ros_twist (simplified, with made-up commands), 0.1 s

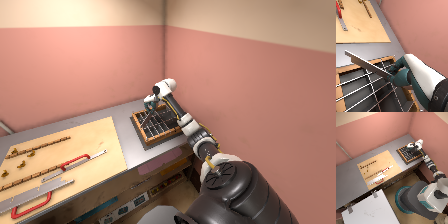R 550 -417 144, 2 1 -100, 92 38 2, 0, tips 15 38 125, 24 52 126, 6 53 125, -10 42 58, -22 41 52. Base. Head -45 38. Camera 67 -67 630, 53 -56 -64, -71 -70 2

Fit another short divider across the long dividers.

twist: {linear: {x: 0.059, y: -0.056, z: -0.001}, angular: {x: -0.01, y: -0.01, z: -0.67}}
gripper: {position: 0.000}
thumb: {thumb_x: 0.000, thumb_y: 0.000, thumb_z: 0.000}
index: {index_x: 0.000, index_y: 0.000, index_z: 0.000}
middle: {middle_x: 0.000, middle_y: 0.000, middle_z: 0.000}
ring: {ring_x: 0.000, ring_y: 0.000, ring_z: 0.000}
little: {little_x: 0.000, little_y: 0.000, little_z: 0.000}
cmd_vel: {linear: {x: 0.000, y: 0.000}, angular: {z: 0.00}}
head: {pan: 0.00, tilt: 0.00}
